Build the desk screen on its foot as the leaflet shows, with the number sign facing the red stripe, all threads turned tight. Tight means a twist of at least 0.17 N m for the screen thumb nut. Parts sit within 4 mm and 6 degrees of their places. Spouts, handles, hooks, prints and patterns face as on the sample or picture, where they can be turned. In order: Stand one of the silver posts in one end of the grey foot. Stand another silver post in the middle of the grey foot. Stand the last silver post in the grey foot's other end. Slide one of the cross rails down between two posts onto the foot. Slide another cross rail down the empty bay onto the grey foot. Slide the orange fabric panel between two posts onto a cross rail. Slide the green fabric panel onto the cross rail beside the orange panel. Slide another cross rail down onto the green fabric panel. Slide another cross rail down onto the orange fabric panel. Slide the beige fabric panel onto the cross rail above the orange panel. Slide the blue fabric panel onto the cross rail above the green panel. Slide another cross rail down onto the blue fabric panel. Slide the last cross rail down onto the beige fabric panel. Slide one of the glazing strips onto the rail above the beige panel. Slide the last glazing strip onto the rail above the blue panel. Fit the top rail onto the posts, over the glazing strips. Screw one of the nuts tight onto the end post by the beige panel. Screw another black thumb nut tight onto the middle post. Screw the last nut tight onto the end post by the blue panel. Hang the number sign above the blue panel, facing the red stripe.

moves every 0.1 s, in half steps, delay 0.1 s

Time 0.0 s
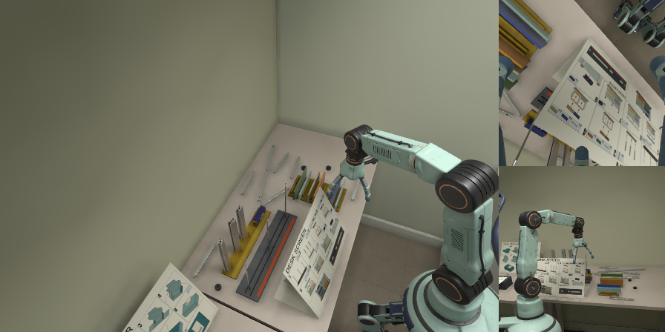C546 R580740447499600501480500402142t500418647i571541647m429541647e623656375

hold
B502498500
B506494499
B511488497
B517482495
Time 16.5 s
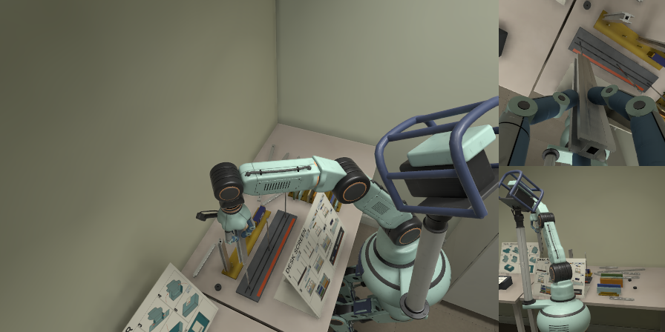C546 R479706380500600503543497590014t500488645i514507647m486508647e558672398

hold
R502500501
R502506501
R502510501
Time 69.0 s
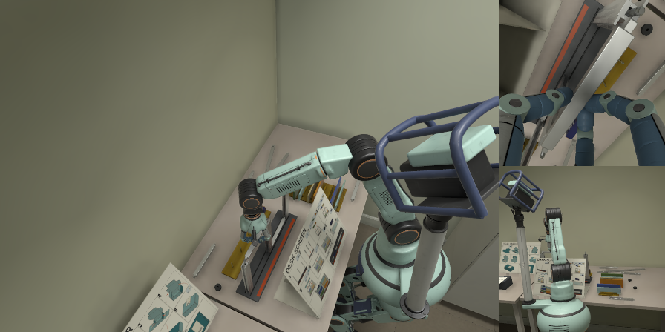C546 R489751403499600499410499544010t500482645i506508642m494508642e572662410

R500506500
R500510500
R499510502
R499510502
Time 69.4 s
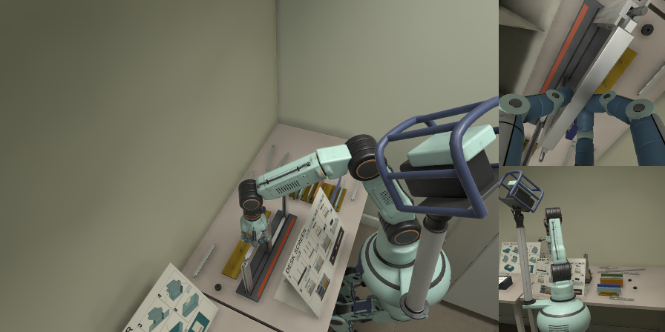C546 R489753404499600499410499544010t500482645i506508642m494508642e571663410

R500510500
R500512500
R500510500
R500506500
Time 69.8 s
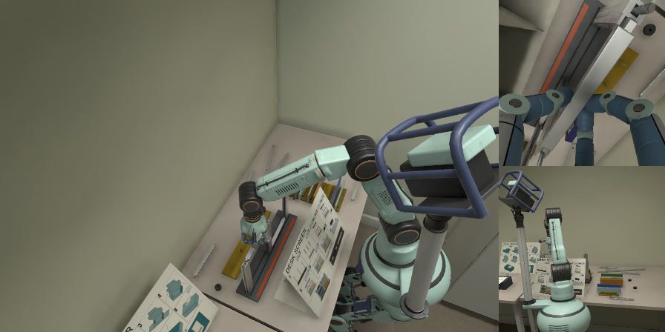C546 R489756404499600499410500544010t500482645i506508642m494508642e571663410

hold
hold
R500516500
R500536500
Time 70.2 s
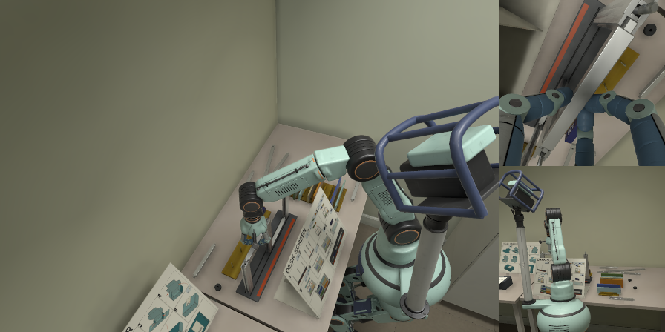C546 R489757404499600499410499544010t500482645i506508642m494508642e570663410

R500556500
R500568500
R502580501
R500586500
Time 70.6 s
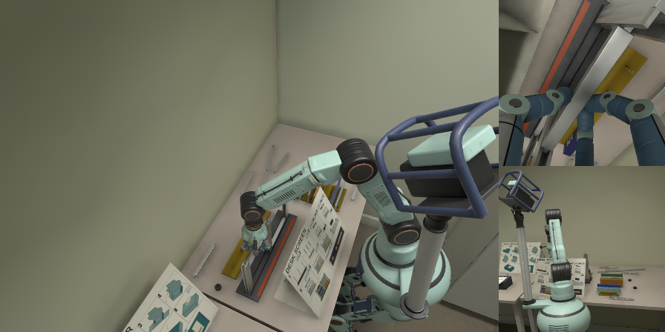C546 R489769404499600499410500544010t500482645i506508642m494508642e567665410

R500590500
R500590500
R500590500
R500586500
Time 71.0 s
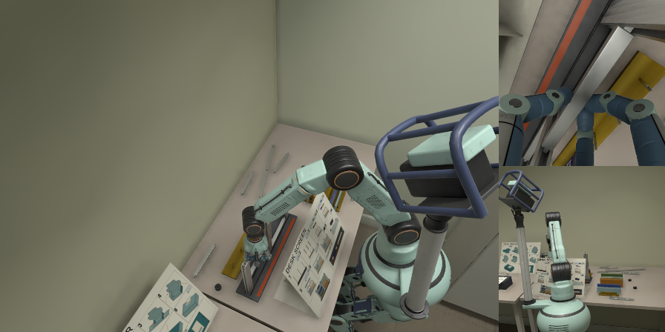C546 R489789404499600499410500544010t500482645i506508642m494508642e558672409

R500582500
R500572500
R502552501
R502530501
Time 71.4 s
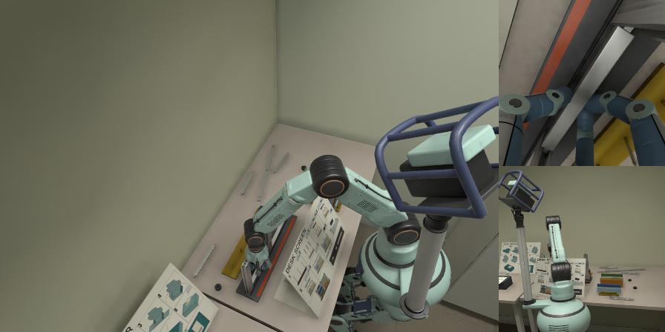C546 R489806404499600499410500544010t500482645i506508642m494508642e549680409

R500514500
R500506500
hold
hold
R500500500
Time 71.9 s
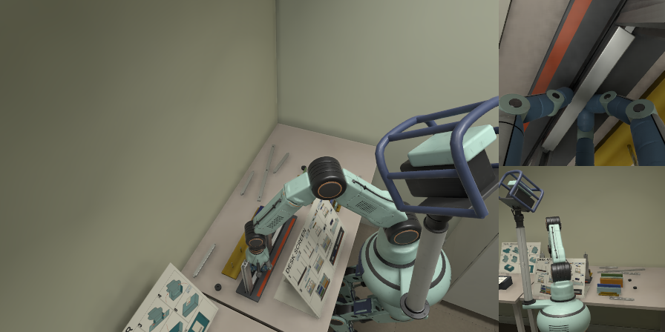C546 R489808404499600499410500544010t500482645i506509642m494509642e547682409

hold
hold
hold
R500500500
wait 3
Rt500510496i494493496m506493496
R500504500t500503499i498498499m502498499
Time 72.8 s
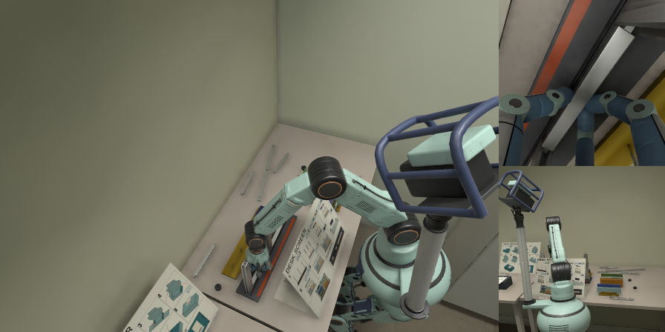C546 R489808404499600499410500544010t500482645i506508642m494508642e548681409

R500506500t500499500i501501500m499501500
Rt500496500i503502500m497502500
Rt500494500i506503500m494502500
Rt500491501i513504502m487504502
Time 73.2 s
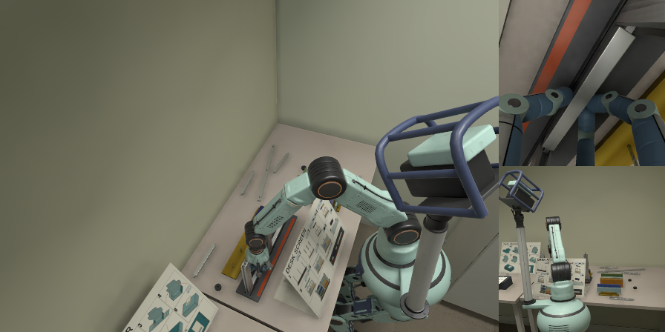C546 R489808404499600499410500544014t500481645i508510643m493510643e547682409

Rt500491501i517505504m483505504
Rt500496501i518505505m481505505
Rt500500501i510502503m482504505
R500504500i502499501m483505505
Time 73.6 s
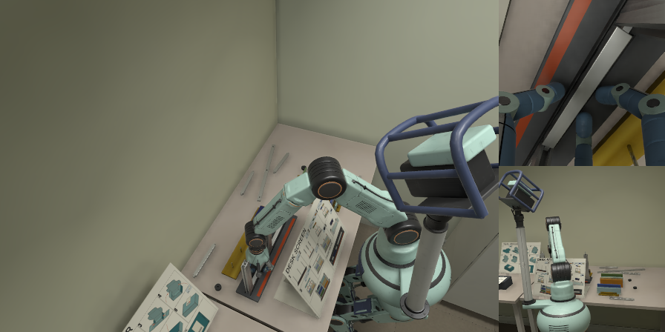C546 R489808404499600499410499544035t500471646i522514646m483512643e547682409

R500496500i498498500m498500501
R500480500i497499500m502500501
R500460500m506498500
R500434500
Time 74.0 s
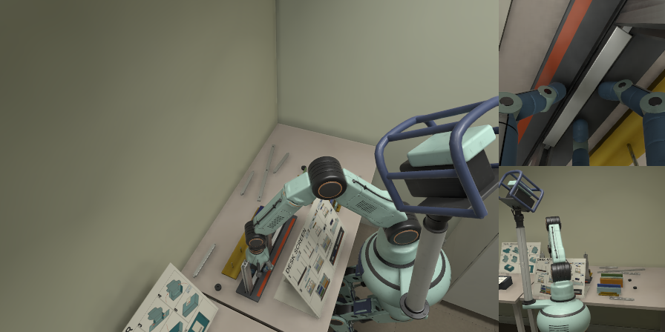C546 R489807404499600499410499544042t500473647i524514646m471515647e548681409

R500414500m503499499
R498400499
R498394499
R499394502m501500500
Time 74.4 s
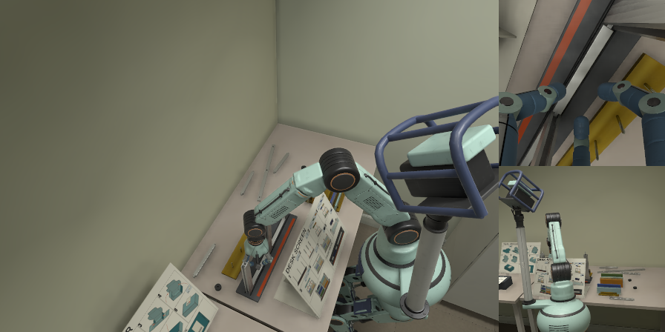C546 R489786404498600499410499544039t500473647i523514647m476513646e560670409

R500396503
R500394503
R504396505
R513398519501500498500
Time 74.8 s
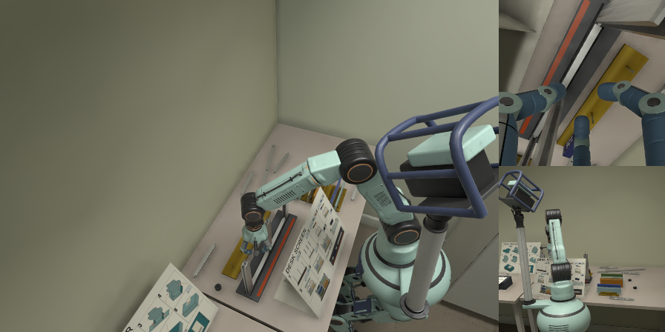C546 R489763404498600499410499544038t500473647i523514647m477513647e570663410

R526408536
R542428555
R553450570
R559472579
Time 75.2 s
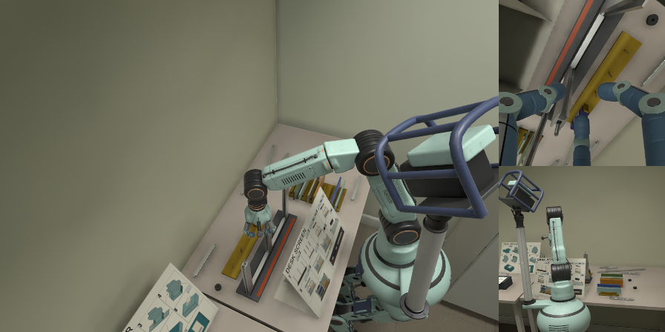C546 R497745413498600499410499544038t500473647i523514647m477513647e582658413

R562490581
R565500585
R565506585
R565512585
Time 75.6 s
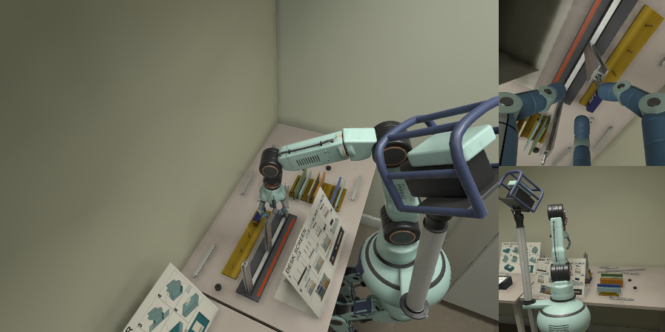C546 R511743431498600499410499544038t500473647i523514647m477513647e593654414

R563516584
R565518585
R563520584
R561524583
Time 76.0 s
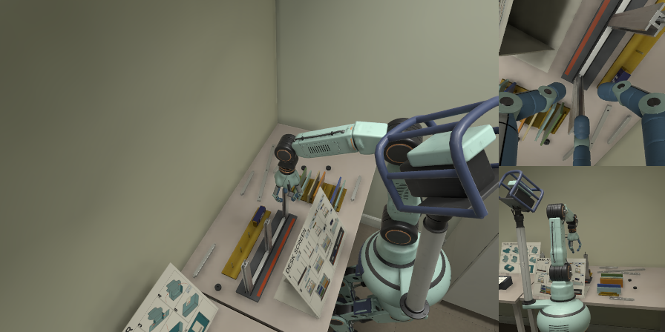C546 R525746450498600499410499544038t500473647i523514647m477513647e598653414

R561526583
R561528583
R561528583503500500500
R560530584
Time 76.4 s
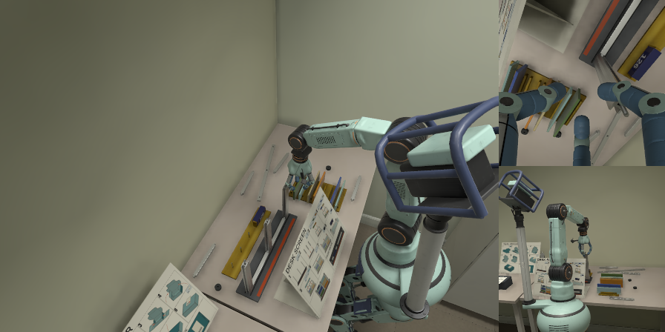C546 R538752467498600499410499544038t500473647i523514647m477513647e597653416

R560534584
R561536583
R558538581
R556546577503500500500
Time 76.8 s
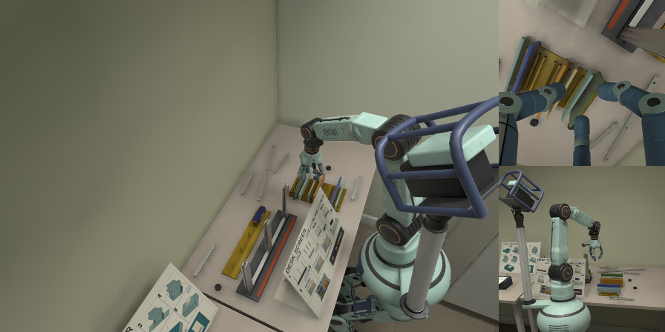C546 R552759485498600500410498544038t500473647i523514647m477513647e594655424

R551554570
R545566561502500501500
R538576554
R527584539503502500500
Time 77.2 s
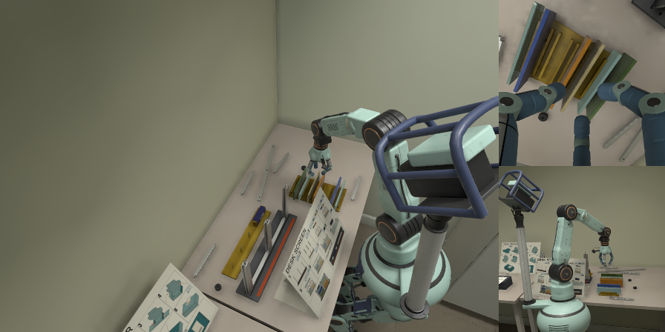C546 R563771500497600500410497544038t500473647i523514647m477513647e590659437

R517584522
R509568509503500500500
R502544504
R500522500502500501500
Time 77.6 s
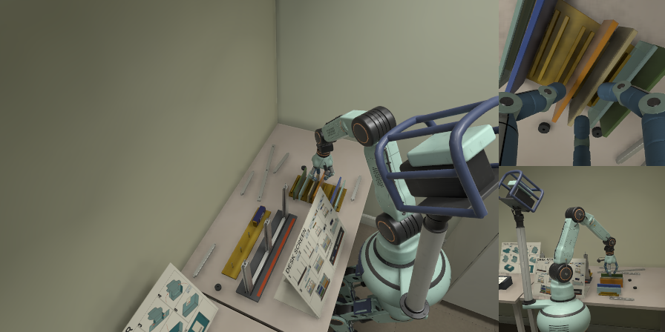C546 R566787505498600501410497544038t500473647i523514647m477513647e587664446

R500508500
hold
hold
R498506499t500505500i496497500m504498500
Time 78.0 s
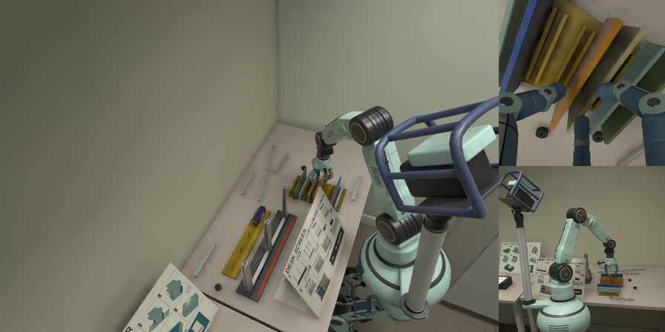C546 R566789505497600502410497544038t500473647i523514647m477513647e586665446

R498514499
R500518500t500505500i496497500m504498500
R502518501t500505500i496498500m504497500
R500518500t500501500i499499500m501499500
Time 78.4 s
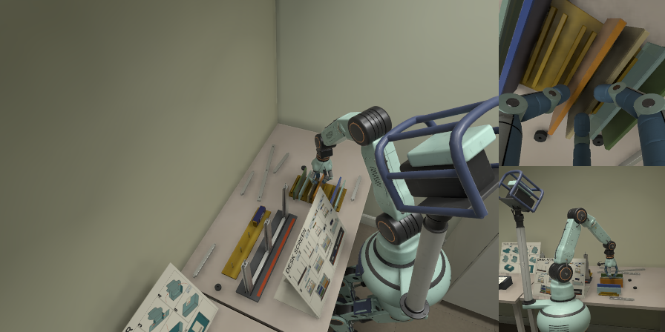C546 R566792504497600502410497544029t500478647i519511647m481511647e586665447

R500516500t500506498i493496497m507496497
R500516500t500502500i498499500m502499500
R500518500t500506498i493496497m507496497
R500518500t500510496i488493494m512493494
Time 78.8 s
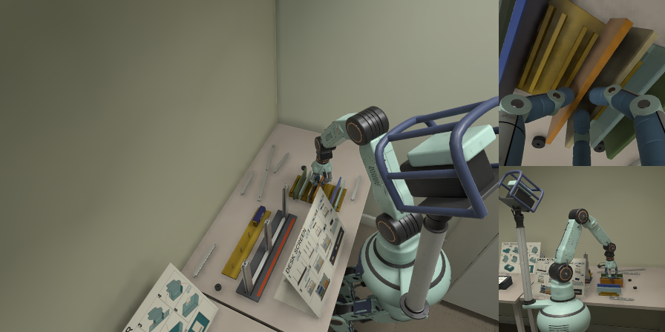C546 R566796504497600502410497544018t500483646i515508646m485508646e584668450

R500516500t500499501i501501501m499501501
R500516500t500496502
R500518500t500495502i508504504m492503504
R500512500i505502502
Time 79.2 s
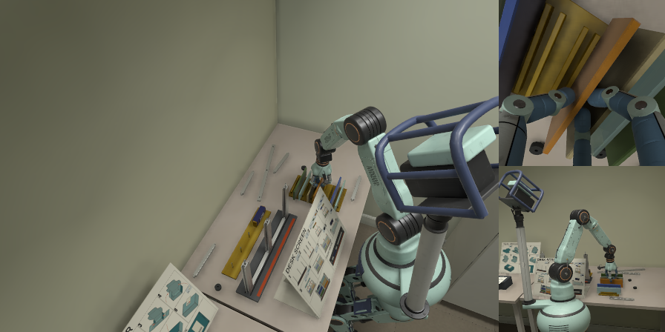C546 R566800505497600502410497544018t500482647i514508646m485508646e583669452

Rt500499500i502502501m498501501
hold
Rt500501500i501502501
Rm500501500
Rt500505500i496499501m505498500
Rt500505500i495499500
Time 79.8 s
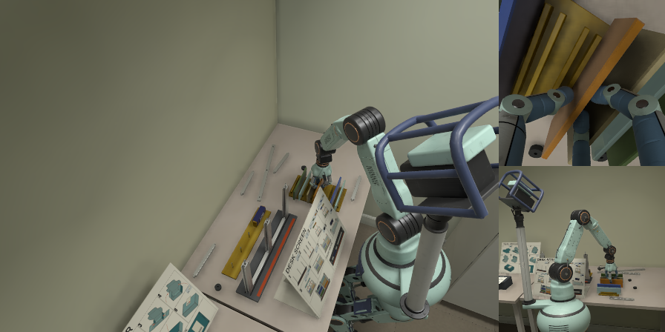C546 R566800504497600502410497544019t500483647i516508647m484508647e583669453

Rt500505500i495498500m505498500
Rt500503499i495498498m504498498
Rt500508495i489494493m510494493
Rt500514492i482490488m517490489
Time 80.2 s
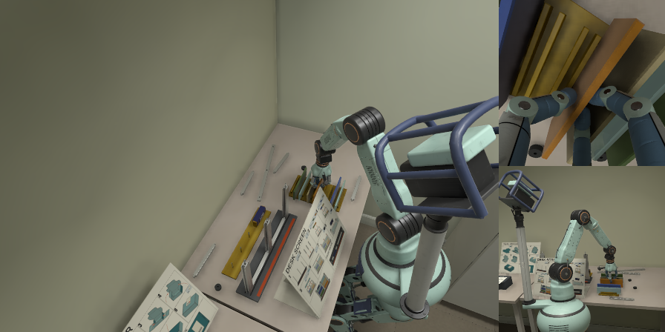C546 R566800505497600502410497544011t500486647i512507647m489507646e583669453

Rt500515491i483489488m516489489
Rt500515492i488490492m512490492
Rt500516492i489489492m510490493
hold
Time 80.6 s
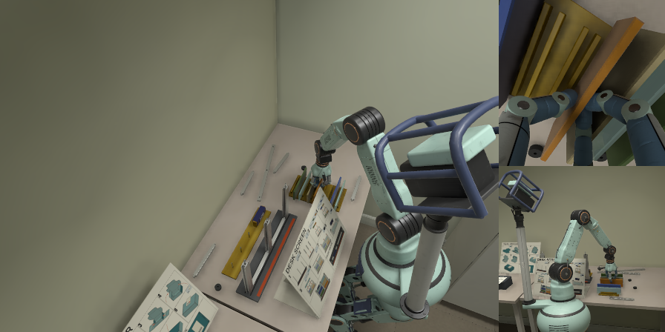C546 R566800505497600502410497544004t500487646i506506644m494506644e583669453

Ri490489492
R500492500
R500476500t500516491i490488492m509489492
R497454498
R493430493
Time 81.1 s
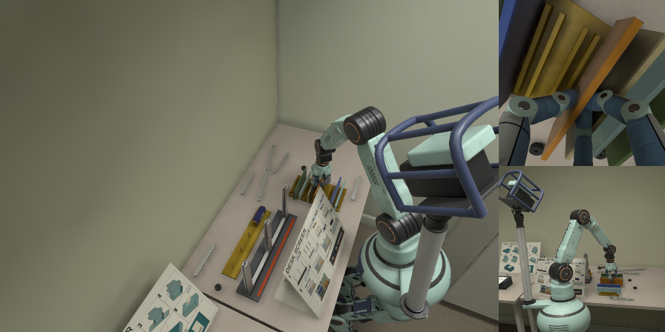C546 R566798505497600502410497544004t500487646i506506644m494506644e584668451

R488414486t500515491i491487492m509488492
R479408475
R469412464500500497500
R461416455t500516491i492487492m508488493
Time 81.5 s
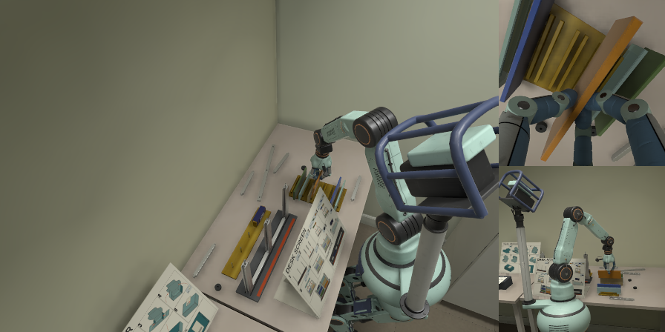C546 R563781501497600502411496544004t500487646i506505644m494505644e588661439

R454424448
R449434444498500499500
R445438439
R445438439
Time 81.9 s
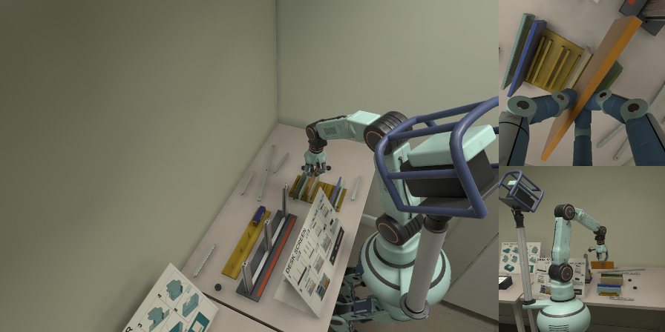C546 R552762489499600502411498545004t500486646i506505644m494505644e593655423

R446438437497500500500t500517491i493487493m506488494
R444440438
R444444438498500499500
R442442437
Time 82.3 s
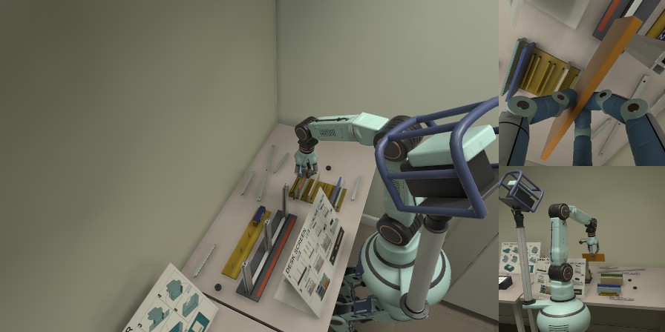C546 R541750476499600502411498545004t500486646i507505644m494505644e596654418

R442444437498500499500
R439448434496500499500t500518490i494487493
R434456434496500499500
R431468434497500498500i495487494m505488494
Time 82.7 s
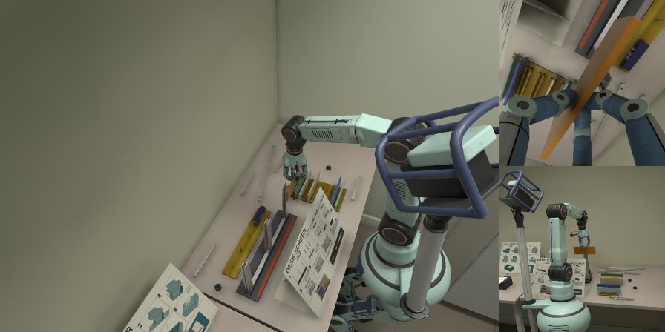C546 R527737460500600500411500545004t500486646i507504644m494505644e596653415

R433486435495500497500
R436510442495500497500
R451528458495500497500
R473536479m504487495
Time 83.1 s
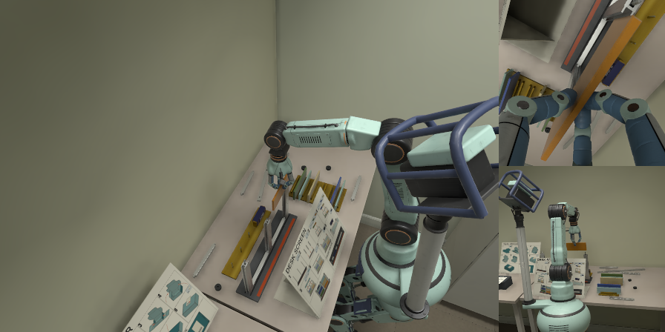C546 R513736447503600498411504545004t500486646i507504644m494505644e588656417

R491532491498500499500
R500516497
R500504500
hold
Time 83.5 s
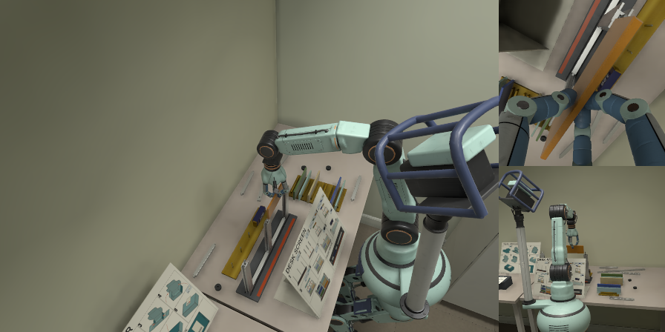C546 R511741445505600497411506545004t500486646i507504644m494504644e586657418

hold
hold
hold
R500504503
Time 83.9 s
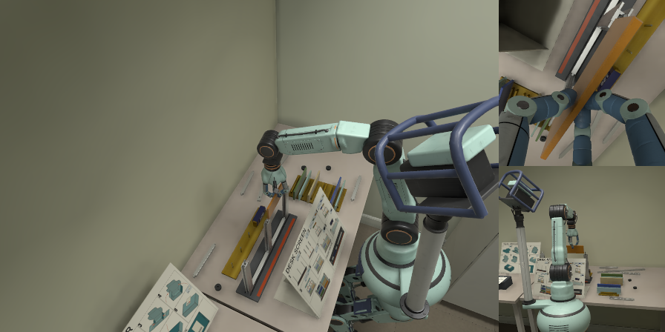C546 R511741445504600497411505545004t500486646i507504644m494504644e586657418

R500510503500500503500
R500512503502500504500
R500510500503500502500
R500510500
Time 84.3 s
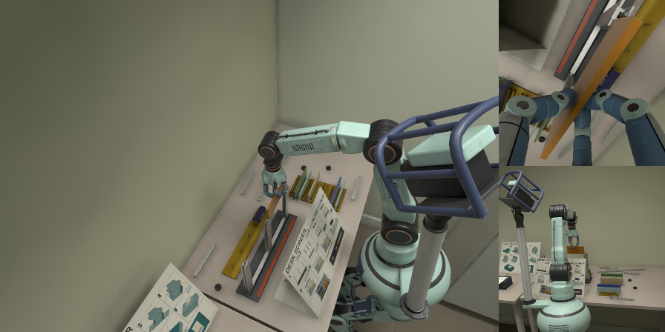C546 R511743446503600498411504545004t500486646i507504644m494504644e586656418

R500512500t500519489i496487494m504487494
R500512500
R500510500
R500506500
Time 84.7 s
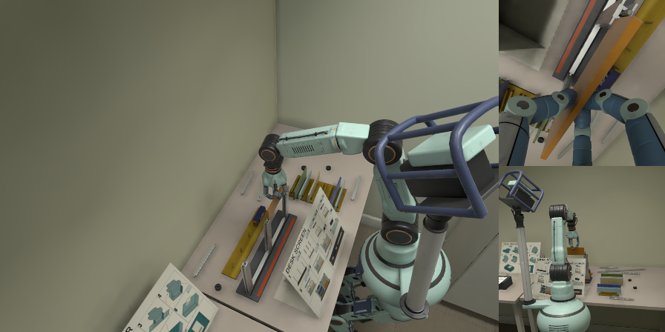C546 R511745446503600498411503545004t500486646i507504644m494504644e586657418

hold
hold
R500516500
R500534500
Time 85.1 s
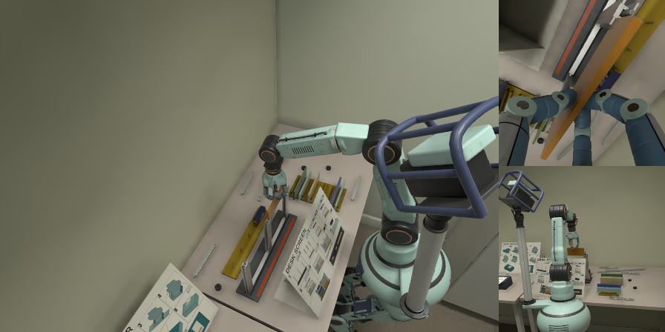C546 R511746446502600498411503545004t500486646i507504644m494504644e585657418

R500554500
R500568500
R500580500
R500586500500500503500
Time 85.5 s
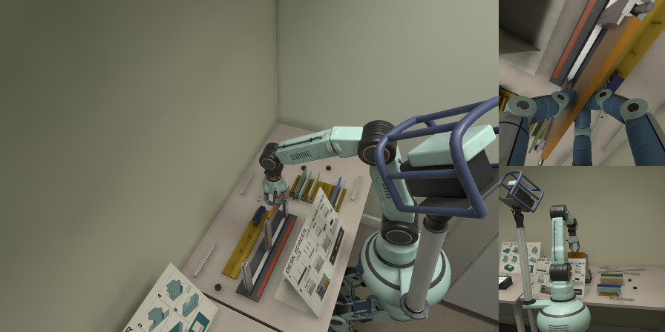C546 R510759446503600498411503545004t500486646i507504644m494504644e580659420

R500590500
R500588500
R500588500
R500586500
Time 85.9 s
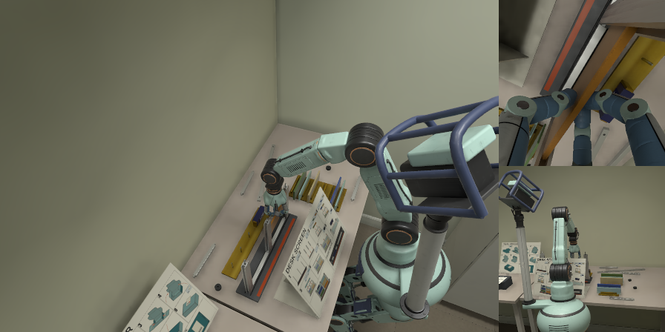C546 R510776446502600499411502545004t500486646i507504644m494504644e574663422

R500574500
R500556500
R500538500
R500522500
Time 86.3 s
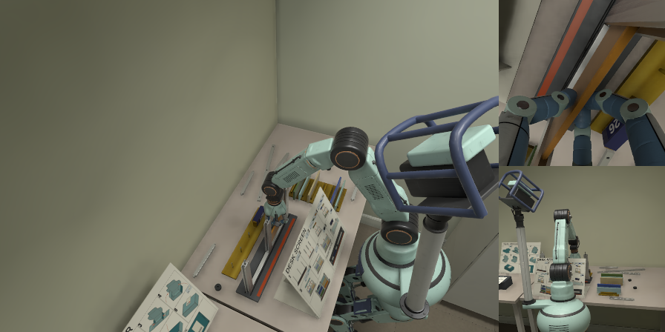C546 R510794446502600499411502545004t500486646i507504644m494504644e564669426

R500510500
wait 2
Rt500510495i497495498m503495498
Rt500500499i499500500m501500500
Rt500498500i502501500m498501500
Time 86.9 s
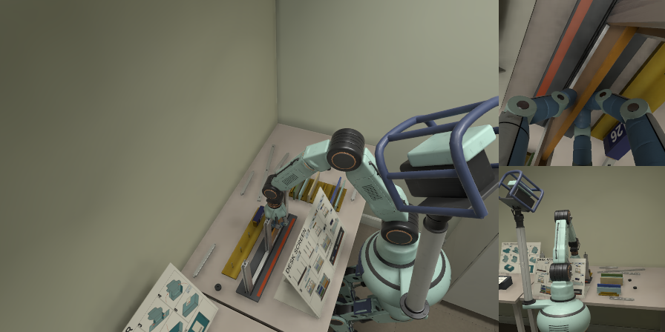C546 R510796446502600499411502545004t500486646i507505645m494505644e564669426

Rt500496500i504502500m496502500
Rt500494500i509504500m491504500
Rt500493500i511505501m489505501
Rt500497501i508504502m492504502
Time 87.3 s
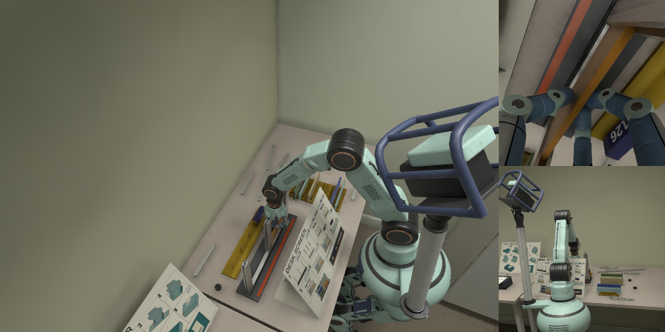C546 R510796446502600499411502545016t500480646i512507645m488508644e564670426

hold
Rt500501500m498501501
hold
R500490500
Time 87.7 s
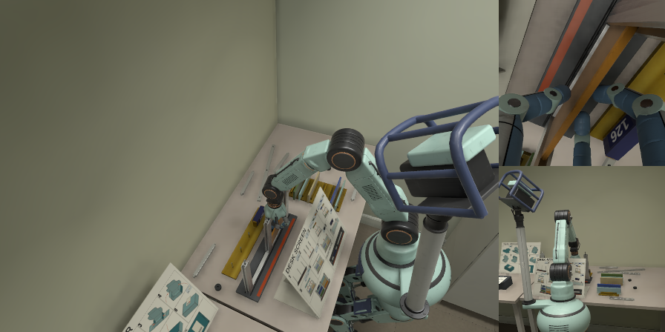C546 R510796446502600499411502545026t500478647i518511647m482511646e564670426

R500474500
R500452500
R500426500
R502410501
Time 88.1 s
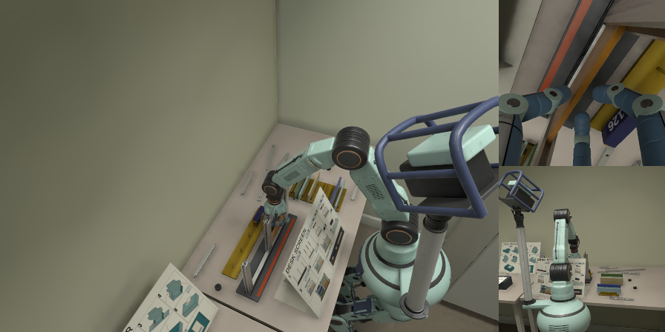C546 R510785446501600499411502545027t500479646i518511647m482511646e569665424

R502400501
R501398506
R505398511
R509400521
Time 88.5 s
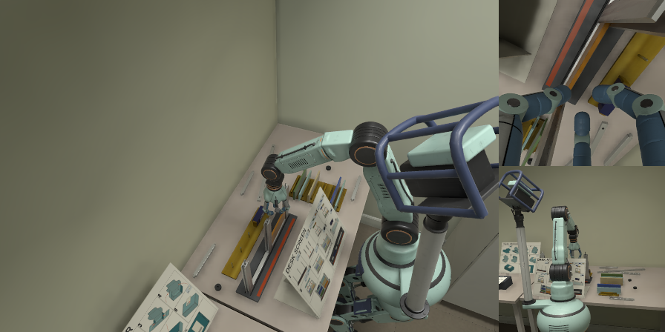C546 R511763447501600499411502545027t500479646i518511647m482511646e580659420

R514406535
R522420552
R529440570
R536464584
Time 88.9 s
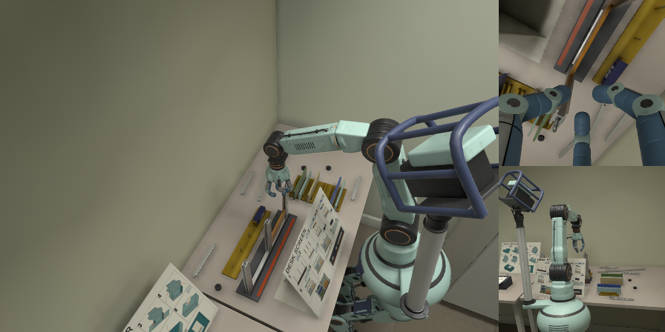C546 R515747456501600499411502545027t500479646i518511647m482511646e586657419

R540486592
R543506595503500500500
R544520593
R544530590502500501500
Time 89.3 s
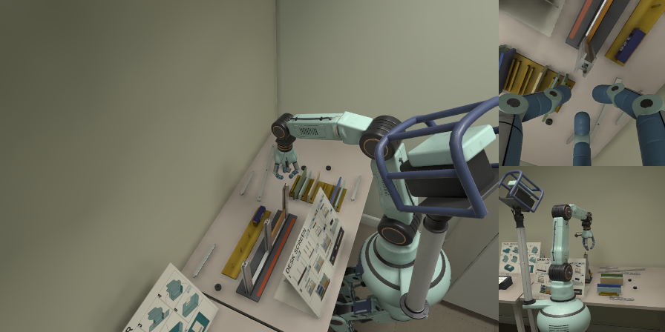C546 R525745478501600499411501545027t500479646i518511647m482511646e587657425

R542538586
R543546582
R540554578502498501500
R539560572
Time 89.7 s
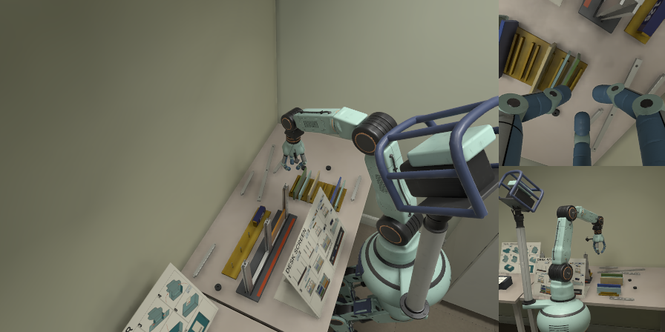C546 R534755496500600499410500544027t500479646i518511647m482511646e584661434

R536568567
R531574556504500501500
R526582546
R518586533
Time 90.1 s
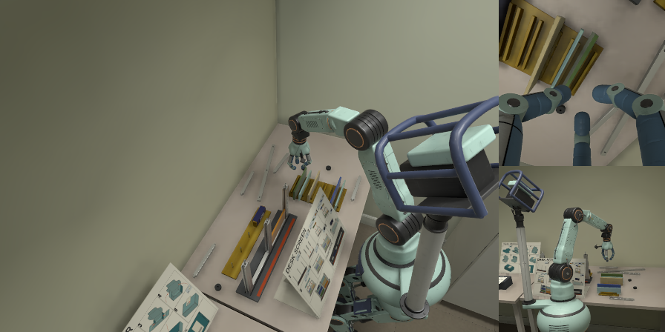C546 R541771509499600500410499544027t500479646i518511647m482511646e580666445

R513588524
R506576512
R502556504
R500534500
